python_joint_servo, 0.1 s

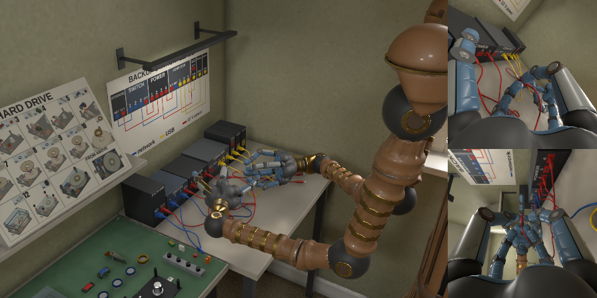R joints 87 -33 -48 103 67 -81 125, 634 -77 133, 75 66 -1, -47 53 -71, 42, tips 0 -31 179, 31 0 179, 0 31 179, -31 0 179. L joints 13 4 -13 84 92 -65 88, 691 2 134, 43 -90 0, 0 0 100, 3, tips 0 11 161, 116 0 178, 0 -11 161, -116 0 177. Torso joints 456. Base. Camera -12 1165 1011, 45 -74 -49, -85 -52 0
right.servo_j([1.524, -0.569, -0.845, 1.791, 1.170, -1.418, 2.188])
right.gripper.move(0.042)
right.move_thumb(0.000, -0.031, 0.179)
right.move_index(0.031, 0.000, 0.179)
right.move_middle(0.000, 0.031, 0.179)
right.move_ring(-0.031, 0.000, 0.179)
left.servo_j([0.233, 0.078, -0.220, 1.463, 1.602, -1.140, 1.537])
left.gripper.move(0.003)
left.move_thumb(0.000, 0.011, 0.161)
left.move_index(0.116, 0.000, 0.178)
left.move_middle(0.000, -0.011, 0.161)
left.move_ring(-0.116, 0.000, 0.177)
torso.move(0.456)
base.move(0.000, 0.000, 0.000)

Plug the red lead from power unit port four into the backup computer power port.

right.servo_j([1.525, -0.567, -0.846, 1.791, 1.170, -1.419, 2.189])
left.servo_j([0.232, 0.076, -0.220, 1.464, 1.603, -1.137, 1.535])
left.gripper.move(0.000)
left.move_thumb(0.000, -0.001, 0.151)
left.move_middle(0.000, 0.008, 0.145)
